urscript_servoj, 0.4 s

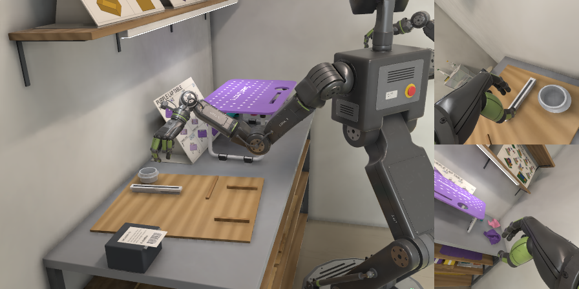R joints -20 76 57 124 101 -62 -1, 397 -337 384, 41 23 -88, 77 43 47, 31, tips 15 24 124, 24 69 125, 6 69 125, -10 40 66, -21 39 59. L joints 34 25 41 82 -50 -96 51, 334 692 127, -8 17 -98, 43 -88 -19, 38, tips 15 -21 125, 23 -73 125, 6 -74 125, -10 -40 66, -22 -39 59. Torso joints 408. Base. Camera -1077 1164 742, 84 -41 -36, -46 -89 -5
servoj([-0.3415, 1.3332, 0.9906, 2.1604, 1.7606, -1.0907, -0.0114]) # right
rq_move(174) # right
set_thumb([0.015, 0.024, 0.124]) # right
set_index([0.024, 0.069, 0.125]) # right
set_middle([0.006, 0.069, 0.125]) # right
set_ring([-0.010, 0.040, 0.066]) # right
set_little([-0.021, 0.039, 0.059]) # right
servoj([0.5955, 0.4299, 0.7127, 1.4238, -0.8680, -1.6678, 0.8920]) # left
rq_move(155) # left
set_thumb([0.015, -0.021, 0.125]) # left
set_index([0.023, -0.073, 0.125]) # left
set_middle([0.006, -0.074, 0.125]) # left
set_ring([-0.010, -0.040, 0.066]) # left
set_little([-0.022, -0.039, 0.059]) # left
set_torso([0.408])
set_base([0.000, 0.000, 0.0000])

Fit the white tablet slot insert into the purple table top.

servoj([0.7318, 0.5308, 0.7934, 1.1153, -0.9209, -1.6917, 1.1215]) # left
rq_move(154) # left
set_thumb([0.015, -0.020, 0.125]) # left
set_little([-0.021, -0.039, 0.059]) # left
